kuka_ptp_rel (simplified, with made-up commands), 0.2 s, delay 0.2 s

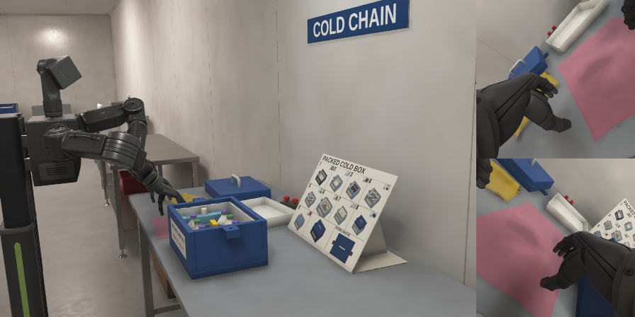R joints 97 62 -124 137 29 -65 95, 426 -200 74, 3 1 -100, 100 0 3, 55, tips 12 6 105, 18 73 105, 3 73 105, -10 73 102, -23 75 92. L joints 105 9 -126 121 48 -73 127, 427 -10 74, 3 1 -100, -100 -1 -3, 55, tips 13 -6 104, 17 -73 105, 3 -73 105, -11 -73 102, -23 -75 92. Torso joints 721. Base. Camera 120 -1801 563, 33 92 -18, 94 -35 -4

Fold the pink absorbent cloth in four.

R: PTP_REL {A1 -4.70, A2 2.15, A3 1.18, A4 -0.76, A5 -4.12, A6 1.28, A7 0.65}
R: GRIP(54.7)
L: PTP_REL {A1 -2.69, A2 -1.90, A3 -0.93, A4 -2.11, A5 -2.14, A6 0.17, A7 0.61}
L: GRIP(54.7)
SET_torso({t1 1.4})
